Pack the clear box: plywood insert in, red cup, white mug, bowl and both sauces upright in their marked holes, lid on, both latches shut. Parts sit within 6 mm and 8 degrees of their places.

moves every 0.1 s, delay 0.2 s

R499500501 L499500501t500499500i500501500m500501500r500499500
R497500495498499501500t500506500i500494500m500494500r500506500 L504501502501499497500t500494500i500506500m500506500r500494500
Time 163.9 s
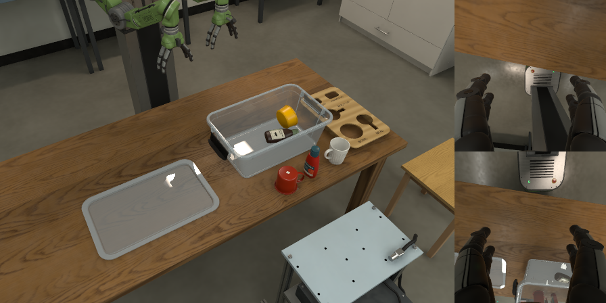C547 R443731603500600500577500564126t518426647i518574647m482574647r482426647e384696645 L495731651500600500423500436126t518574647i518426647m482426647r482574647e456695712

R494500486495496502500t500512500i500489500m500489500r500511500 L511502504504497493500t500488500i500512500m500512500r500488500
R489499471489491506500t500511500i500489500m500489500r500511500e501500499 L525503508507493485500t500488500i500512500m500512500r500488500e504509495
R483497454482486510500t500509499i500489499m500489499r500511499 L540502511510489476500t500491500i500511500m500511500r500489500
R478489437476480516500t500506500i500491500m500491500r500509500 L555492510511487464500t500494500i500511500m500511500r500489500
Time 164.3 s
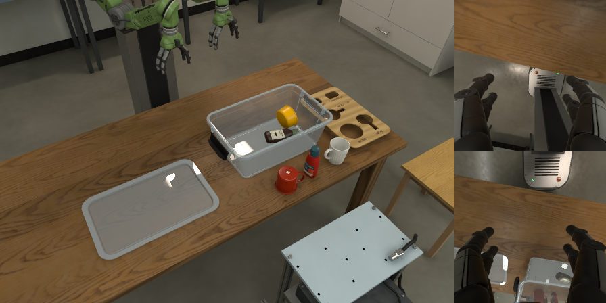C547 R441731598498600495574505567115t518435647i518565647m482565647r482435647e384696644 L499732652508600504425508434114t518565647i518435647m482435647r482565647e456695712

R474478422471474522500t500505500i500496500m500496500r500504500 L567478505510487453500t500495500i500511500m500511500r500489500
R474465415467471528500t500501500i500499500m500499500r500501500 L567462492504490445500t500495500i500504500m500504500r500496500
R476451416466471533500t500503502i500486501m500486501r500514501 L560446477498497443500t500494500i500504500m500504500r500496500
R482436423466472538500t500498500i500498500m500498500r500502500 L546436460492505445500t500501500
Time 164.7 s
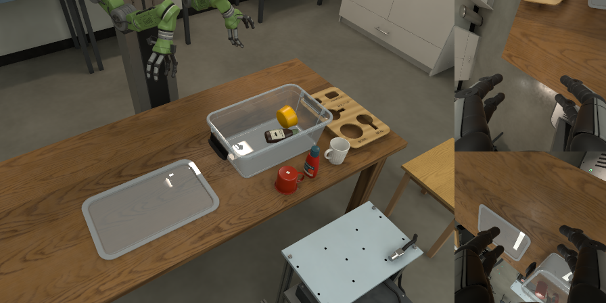C547 R430725568479588457542548577098t518443647i518556647m482556647r482444647e387697642 L526726655558579522457552426092t518556647i518448647m482448647r482552647e459703708

R487426432466475541500t500502500 L530433447487513449500t500496501i500515500m500515500r500485500
R493418443467478543500t500512499i500488499m500488499r500512499e501504498 L516436439484520456500t500500499i500502500m500502500r500499500e501512493
R499412454468481544500t500503499i500503499m500503499r500497499 L506443434483526464500t500497500i500502500m500502500r500498500
R506408466468485545500 L500453433483530472500t500497499i500494499m500494499r500506499
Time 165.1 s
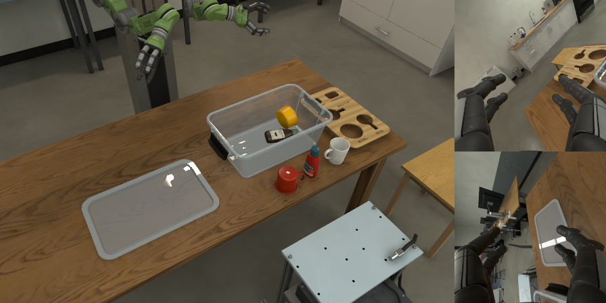C547 R421695534467540415474583549093t518444647i518553647m482553647r482447647e390699638 L545697635598519507495557418082t518553647i518455647m482455647r482545647e461712701

R511408477468488546500 L497463435484532479500
R517412487469491547500i500504500m500504500r500496500 L497471440484533487500i500497500m500497500
R521420496470493547500 L498478447485534494500r500501500
R525430503471496548500 L500481456486534499500
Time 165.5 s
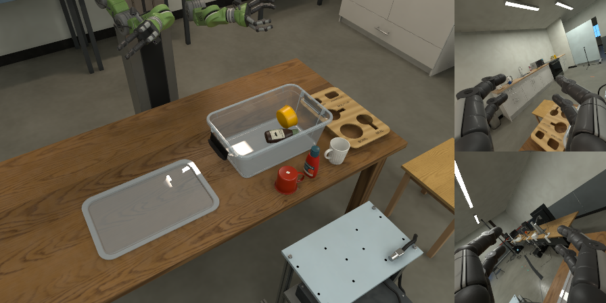C547 R424655520479481404417556507092t518446646i518554646m482554646r482446646e392699634 L544677606592480467476539411082t518549646i518451646m482451646r482549646e462715696

R528440508473498549500 L502482465487533503500
R525458509478499542500e500504489 L503484477489528505500
R518476508484500532500e500506490 L502487488492521506500e504488501
R515486506488500526500 L501490493494517505500
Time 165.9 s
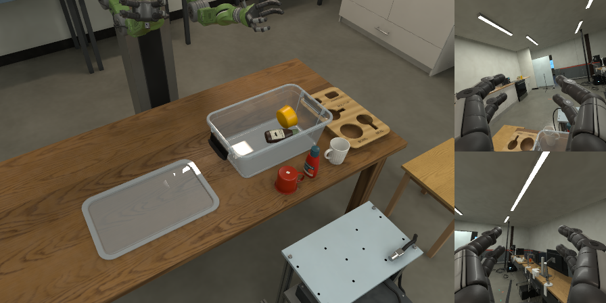C547 R436626521512443418401487495093t518446646i518554647m482554647r482446647e392697630 L544669586569471434437521425082t518549646i518450647m482450647r482549646e466714693

R514490505489501524500 L502490494494516504500
R511492504491501522500 L502488498494513504500
R507496503493501518500 L500488502496510504500e501463505
R504500502495501515500 L497492502498509503500e503490501
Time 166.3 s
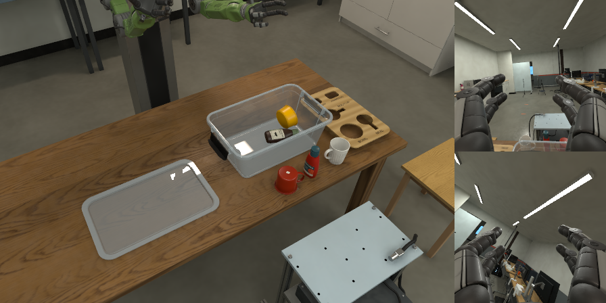C547 R444620522534439428414450502093t518446646i518554647m482554647r482446647e392697627 L545665582554469421420510441082t518549646i518450647m482450647r482549646e468703693

R505502500496501514500 L499493501499510504500e504496500
R506501500496502514500e499498496 L500493501498510504500e505494499
R505502500496502514500 L500495501498508503500e505497499
R504502500496501514500 L500493501498508503500e505497498
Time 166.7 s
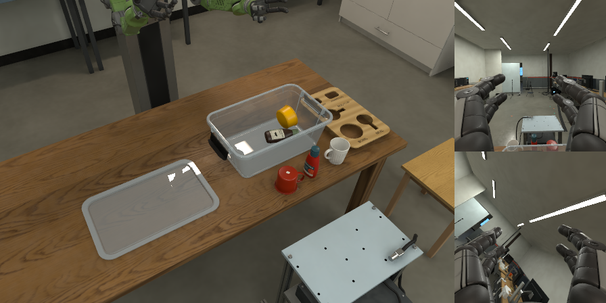C547 R447621523546444431428431508093t518446646i518554647m482554647r482446647e391695627 L544661582544469416412503453082t518549646i518450647m482450647r482549646e469693695

R504505499495502518500e500501493 L497490503498511504500e506496499
R505517496493504532500e499503488 L491487505500519506500e509496499
R503531490492506545500 L484486506503525508500e513497498
R495543486493506550500 L477493506508527509500e514496497
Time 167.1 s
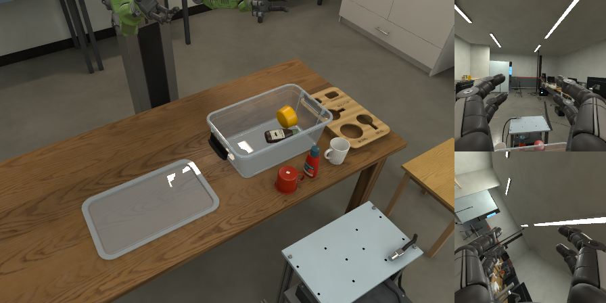C547 R450624522557454433449415515093t518446646i518554647m482554647r482446647e390695625 L543658582532469411406497467082t518549646i518450647m482450647r482549646e471691695

R488552485495505551500e496496487 L471504504514527508500e514498496
R479559487497503552500e497499485 L468517503521524508500e514499495
R471563489499501553500 L468532502528520508500e512498493
R465564494501498553500 L471544503535515508500
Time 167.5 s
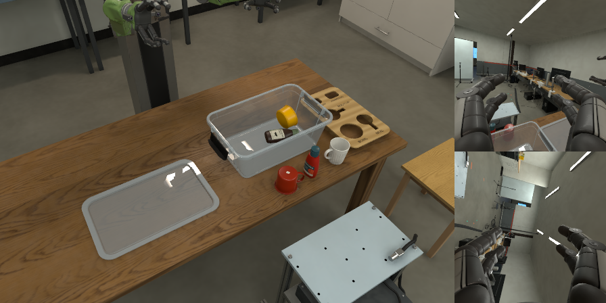C547 R447645515571497429521405525093t518446646i518554647m482554647r482446647e389694620 L532658584498486401401487504082t518549646i518450647m482450647r482549646e476690694

R459565499502494553500e498491490 L476554507541508507500
R454562505504490552500 L486560513545499505500
R450557510506486551500 L496558520547491502500
R447551514509483550500 L507551527546482499500
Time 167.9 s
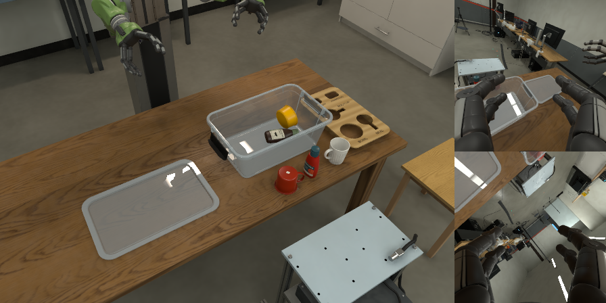C547 R431675513555550433581447527093t518446646i518554647m482554647r482446647e387692615 L520680586482537409404472508082t518549646i518450647m482450647r482549646e478687691

R448539516510481546500e501492488 L515537531542476495500
R455528515509482537500 L517521531534476492500
R464518512508485528500 L515508527524479491500
R476511509507490519500 L510502520515484493500
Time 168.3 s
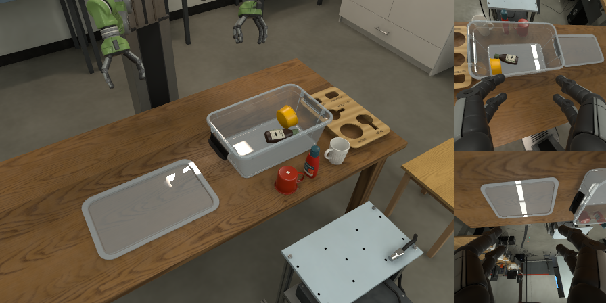C547 R408696520522585452588504547093t518446646i518554647m482554647r482446647e386689612 L525702599505585447408484465082t518549646i518450647m482450647r482549646e478683686

R487504506504494511500 L505499512509491495500
R495501504502497506500 L502498506504496498500
L501499502
R501499501500500500500
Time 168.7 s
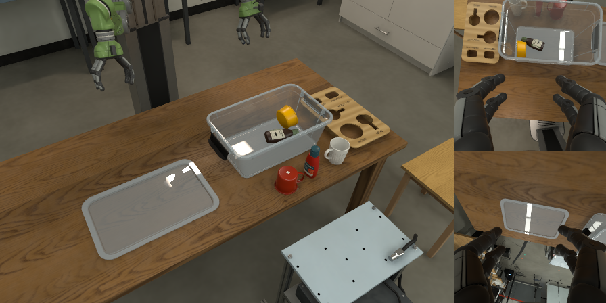C547 R398700523506592461578520559093t518446646i518554647m482554647r482446647e386687610 L530703606522592468416502446082t518549646i518450647m482450647r482549646e477681683

hold
hold
hold
R500498503 L499499502
L499499503
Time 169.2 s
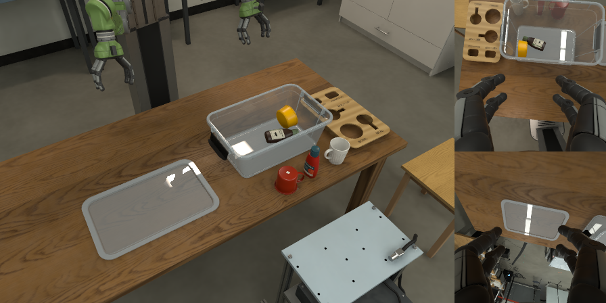C547 R398700523505592462578520560093t518446646i518554647m482554647r482446647e386687610 L530703606522592468416501446082t518549646i518450647m482450647r482549646e477681683

hold
hold
hold
hold
R499503502e500504500 L499503501e501506498
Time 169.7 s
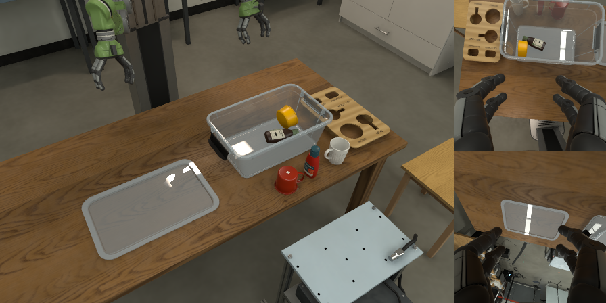C547 R398700524505592462578520560093t518446646i518554647m482554647r482446647e386687610 L530703607522592468416501446082t518549646i518450647m482450647r482549646e477681683

R499509502e500511500 L499509501e501513498
R500516501e501517499 L500516501e501518498
R500520501e501521499 L500520501e501521499
R500525501e500525500 L500525501e500524500
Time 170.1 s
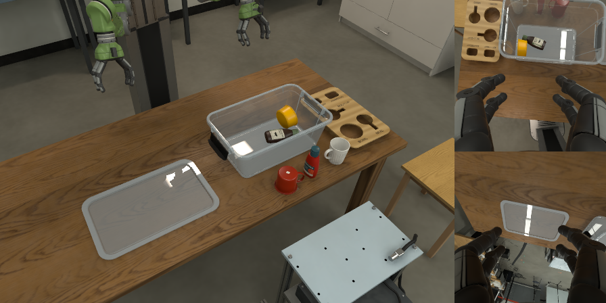C547 R398703524505592461578520560093t518446646i518554647m482554647r482446647e386689611 L530706607522592468416501446082t518549646i518450647m482450647r482549646e477684683

R500529501e500528501 L500529502e499527501
R500527501e500526501 L500528502e500526500
R500522502e500523500 L500523502e500523499
R500519502e501521499 L500520501e501521499
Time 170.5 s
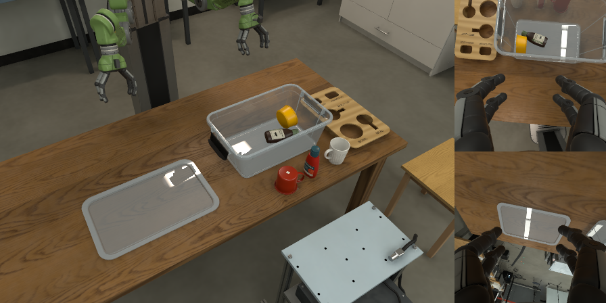C547 R398715523505592462578520560093t518446646i518554647m482554647r482446647e386699611 L530718607522592468416501446082t518549646i518450647m482450647r482549646e477694683

R500520502e501521499 L499520501e500521499
R500520501e500521499 L499520501e500521499
R499521501e500522499 L500521501e500521499
R499521501e500522500 L500521501e501521499
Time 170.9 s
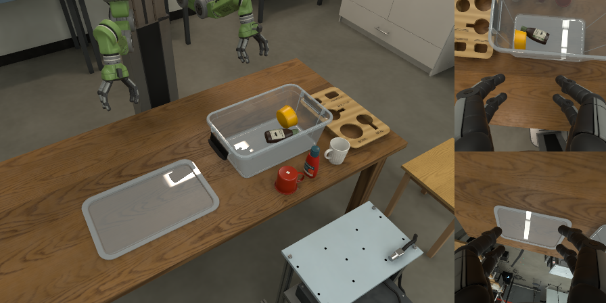C547 R398724524505592462578520560093t518446646i518554647m482554647r482446647e386709611 L530728607522592468416501446082t518549646i518450647m482450647r482549646e477704683

R500520501e500521500 L500520502e500521499
R500519501e501520499 L500520502e500521499
R500519502e501520499 L500519501e500520499
R500518502e501520499 L500518501e501519499
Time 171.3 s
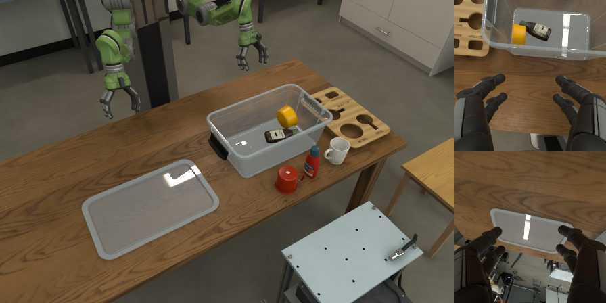C547 R398734524505592462578520560093t518446646i518554647m482554647r482446647e386719611 L530737607522592468416501446082t518549646i518450647m482450647r482549646e477714683

R500513501e501516498 L499513501e501517498
R500507501e501510498 L499507501e501511498
L500502501
hold
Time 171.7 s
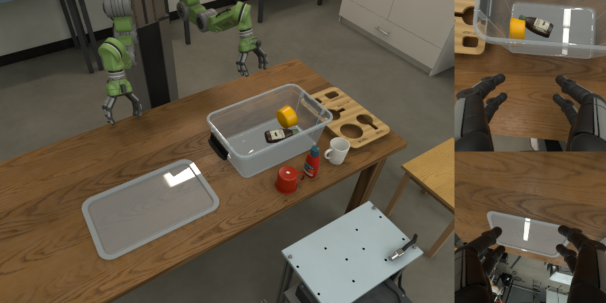C547 R398741524505592462578520560093t518446646i518554647m482554647r482446647e386728610 L530744607522592468416501446082t518549646i518450647m482450647r482549646e477723682

hold
hold
hold
B502501500
B507503501
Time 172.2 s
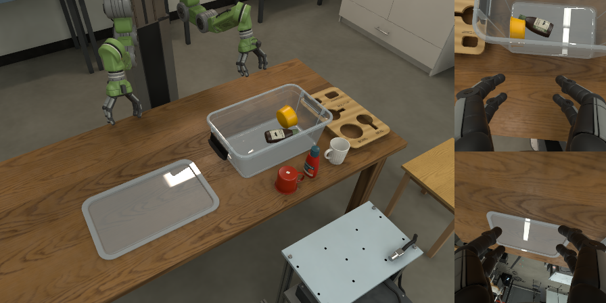C547 R398741524505592462578520560093t518446646i518554647m482554647r482446647e386728610 L530744607522592468416501446082t518549646i518450647m482450647r482549646e477723682

B515506501
B525509502
L503502500 B533513503
B540516503
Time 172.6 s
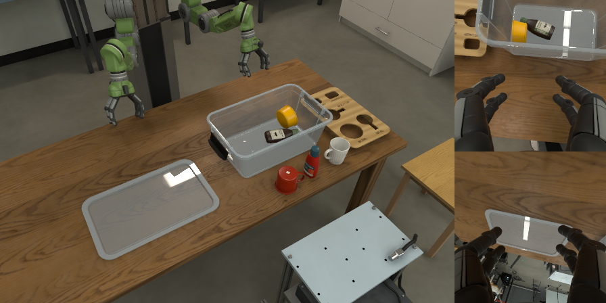C547 R403741521506592461577520560093t518446646i518554647m482554647r482446647e392728607 L535744604523592468416502445082t518549646i518450647m482450647r482549646e483723679

B545518503
R500499501 B551519504
B553520505
B555521505
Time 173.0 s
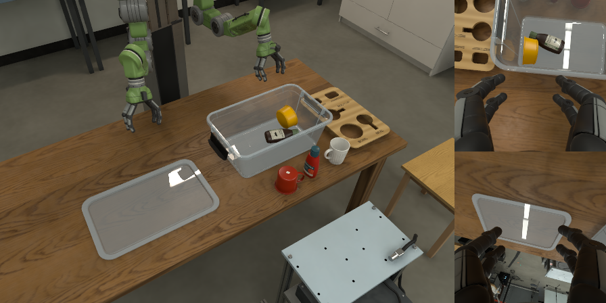C547 R421741512506592462577520561093t518446646i518554647m482554647r482446647e406728600 L552744597523592468417501445082t518549646i518450647m482450647r482549646e496723673

B556522505
B555521504
B552520504
B548519504
